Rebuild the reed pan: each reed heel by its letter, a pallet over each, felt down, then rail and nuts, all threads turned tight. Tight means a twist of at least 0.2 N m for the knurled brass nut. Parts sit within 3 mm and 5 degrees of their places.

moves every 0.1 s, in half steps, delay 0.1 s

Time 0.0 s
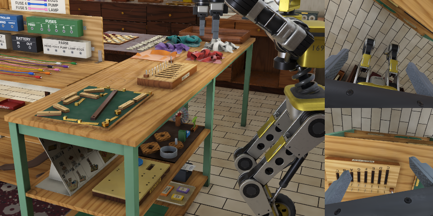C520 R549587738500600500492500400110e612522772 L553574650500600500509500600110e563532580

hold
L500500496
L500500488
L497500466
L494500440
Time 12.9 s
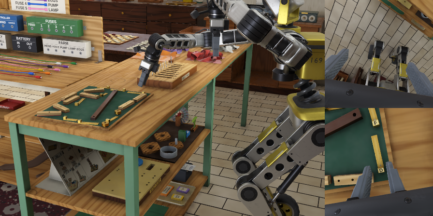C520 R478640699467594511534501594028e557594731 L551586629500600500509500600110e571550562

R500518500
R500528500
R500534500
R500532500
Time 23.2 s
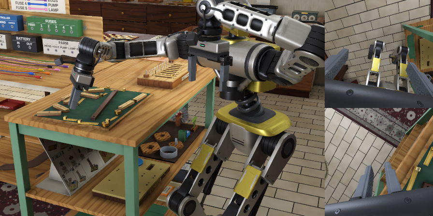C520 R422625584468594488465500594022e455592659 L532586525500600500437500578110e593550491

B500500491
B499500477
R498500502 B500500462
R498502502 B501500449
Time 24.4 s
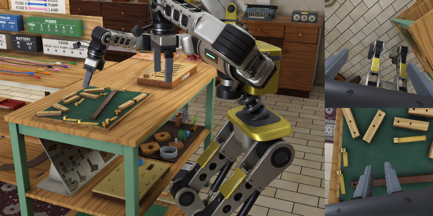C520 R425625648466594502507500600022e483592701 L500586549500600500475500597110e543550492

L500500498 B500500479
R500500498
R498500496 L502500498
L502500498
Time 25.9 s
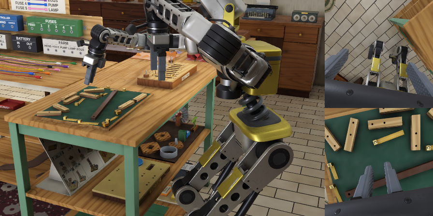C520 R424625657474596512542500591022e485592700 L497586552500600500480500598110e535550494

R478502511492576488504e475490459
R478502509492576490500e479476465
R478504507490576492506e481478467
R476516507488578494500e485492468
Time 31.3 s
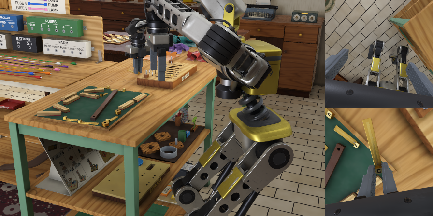C520 R480629713497600504575500566013e549572734 L497586552500600500480500598110e535550494

R604500581500460500500e631462474
R604500579500460500500e621472464
R598508575500464500500e603490463
R588516567500466500500
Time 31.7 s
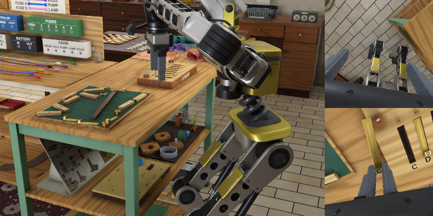C520 R499629728496600503556500583013e570567729 L497586552500600500480500598110e535550494

R568526552500474498500
R547530537500482498500
R525524519502490500500
R510512508502496500500
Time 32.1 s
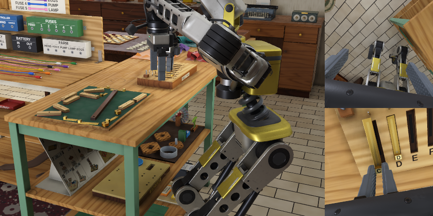C520 R512635738496600502541500591013e584567723 L497586552500600500480500598110e535550494

R500504502
hold
hold
hold
R500506500
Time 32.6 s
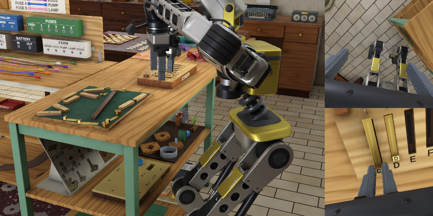C520 R513636738496600502541500591013e584567723 L497586552500600500480500598110e535550494

R502512500500498500500
R502518500
R500520500
R500518500
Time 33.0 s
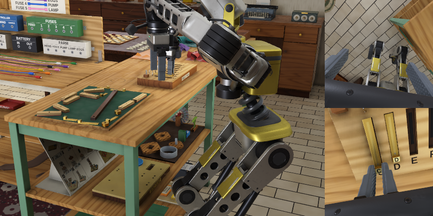C520 R513639738496600502540500592013e584567723 L497586552500600500480500598110e535550494

R500514500
R500510500
R500506500
R500506500
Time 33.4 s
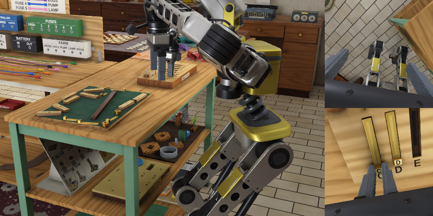C520 R513641738496600502540500592013e583567724 L497586552500600500480500598110e535550494

R500506500
hold
hold
R500502500498500500510
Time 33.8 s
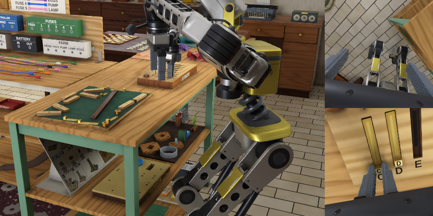C520 R513642738496600502540499592013e583567724 L497586552500600500480500598110e535550494

R500502500498500500509
R500500500500500500500
hold
hold
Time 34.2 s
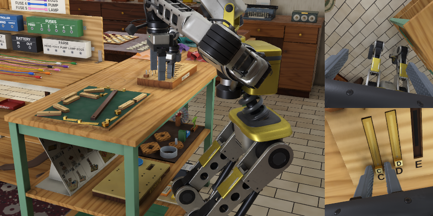C520 R513642738496600502540500592022e583568724 L497586552500600500480500598110e535550494

hold
R500490500e506504498
R496476496500496500500e506504498
R484452484500486500500
R469436467500472500500
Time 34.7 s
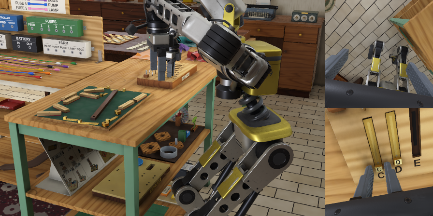C520 R513640738495600502539500592022e584568723 L497586552500600500480500598110e535550494

R446446444500452500500
R428468424500436500500
R413488409500424498500e411518541
R409496401500418500500e391530539
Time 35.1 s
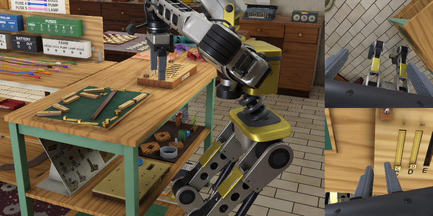C520 R502629727495600501507500600022e576567727 L497586552500600500480500598110e535550494

R407500397498414500500e379534534
R409500397498414500500e367538522
R411500397500416500500
R413500395500416502500
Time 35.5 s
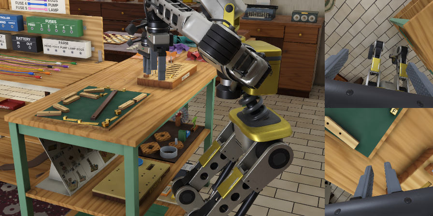C520 R482629705496600497447500584022e551574734 L497586552500600500480500598110e535550494

R417502392498416502500
R419502390498416500504
R421500388500416500500
R423500386500416502500
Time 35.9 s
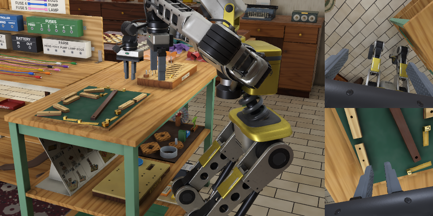C520 R462629679499600495404501529026e513587726 L497586552500600500480500598110e535550494

R425500384500414502500e383526417
R429500384500414500500e393514407
R430500382500416500500e403506397
R432500382498416502503
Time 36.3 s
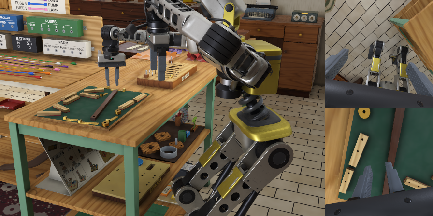C520 R446629654503600496406501467026e489591706 L497586552500600500480500598110e535550494

R432502382498414502500
R434506382500414502500
R439522384500418502500
R443536392498424502500
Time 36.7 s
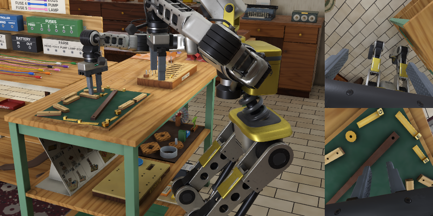C520 R434629632505600497438501422029e478590686 L497586552500600500480500598110e535550494

R455546413498440502500
R468548439500458502500
R481538469500476502500
R490524488498490502500
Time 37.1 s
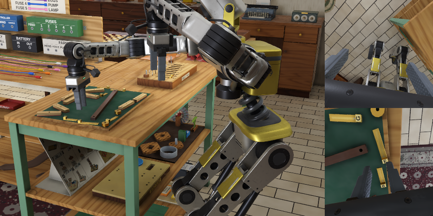C520 R424639612506600500481501402029e473590660 L497586552500600500480500598110e535550494

hold
R498504500
hold
hold
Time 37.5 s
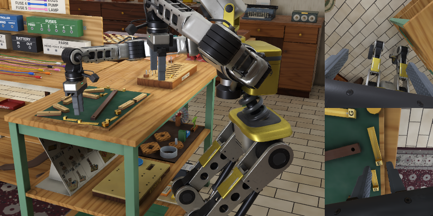C520 R423641611505600499483500401029e473591660 L497586552500600500480500598110e535550494

R500502500
R500508500
R500518500
R500528502
R500532500
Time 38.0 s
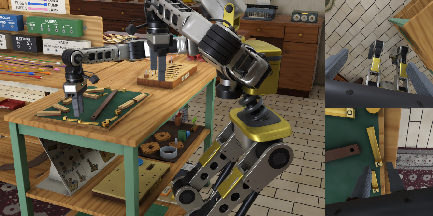C520 R423644611505600499483500401029e473593660 L497586552500600500480500598110e535550494

R500532500
R500522500
R500512500
hold
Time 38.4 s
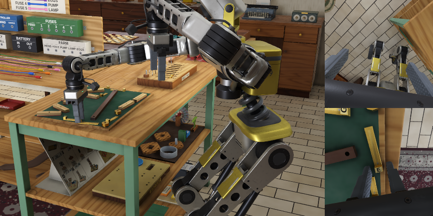C520 R423649611505600499483500401029e474595660 L497586552500600500480500598110e535550494

R500502500
R500500500500500500471
hold
hold
